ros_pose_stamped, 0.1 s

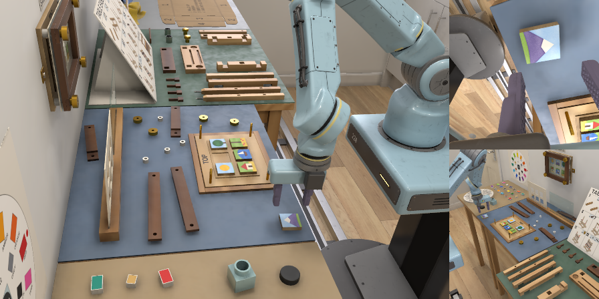R 420 234 62, 0 -1 -100, 100 -7 0, 49. Base. Camera 715 882 640, -16 -81 -56, -99 15 6
pose: {position: {x: 0.4205, y: 0.2341, z: 0.0622}, orientation: {x: 0.731, y: 0.683, z: -0.002, w: 0.002}}
gripper: {position: 0.0492}
base: {forward: 0.0000, left: 0.0000, turn_left: 0.000}

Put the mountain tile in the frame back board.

pose: {position: {x: 0.4195, y: 0.2395, z: 0.0481}, orientation: {x: 0.732, y: 0.681, z: 0.002, w: 0.001}}
base: {forward: 0.0000, left: -0.0001, turn_left: 0.000}
